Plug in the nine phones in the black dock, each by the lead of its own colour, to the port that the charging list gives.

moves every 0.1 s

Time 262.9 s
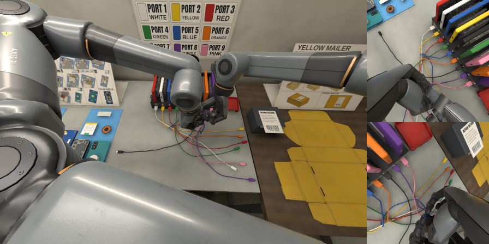C557 R519613325429565474570570484000t516534608i525556609m506545564r486542557e597534285 L518610324571569516570429495008t516468623i525441625m506446625r487460567e422534326 E518558

Lt501491498i500506499m500502498r500500497
Lt502487496i499508498m500504497
Lt502486496i499508497m500506497r500500497
Lt501491498i500506498m500504498r500500497
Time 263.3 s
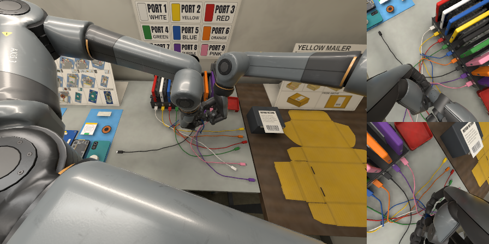C557 R519613325429565474570570484000t517534608i525556609m506545564r486542557e597534285 L518610324571569516570429495002t517464623i524443624m506447624r487460564e422534326 E518558

Lr500500497
Lr500500497
Li499507498r500500497
hold
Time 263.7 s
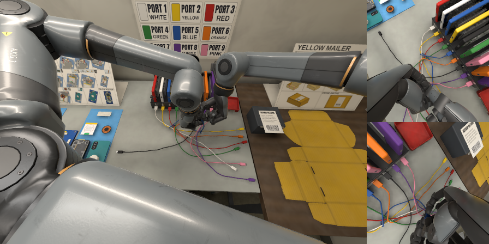C557 R519613325429565474570570484000t517534608i525556609m506545564r486542557e597534285 L518610324571569516570429495003t516464623i524443625m506446624r487460560e422534326 E518558

Rt501506498i499493496 Lt501491497m500504498r500499497
Rt500502499i500498498
Rt500499500i500501500
Rt500499500 Lr500499499
